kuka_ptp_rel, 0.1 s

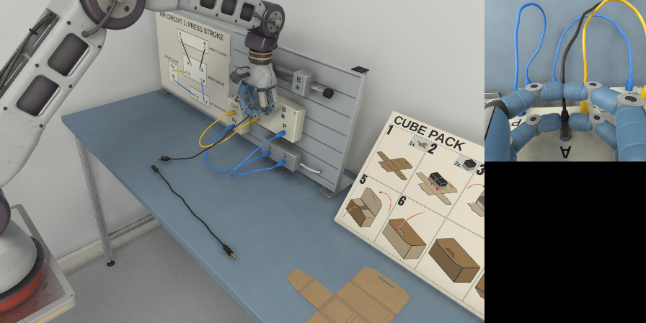R joints 2 39 70 0 71 -90, 970 -23 180, -1 0 -100, 2 100 0, 0, tips 19 -6 131, 18 5 131, -18 11 129, -18 -12 129. Torso joints 334. Base. Camera 334 -640 635, 57 59 -57, 74 -67 5

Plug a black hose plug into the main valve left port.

PTP_REL {A1 -0.04, A2 0.01, A3 0.05, A4 -0.11, A5 -0.54, A6 0.09}
GRIP(0.2)
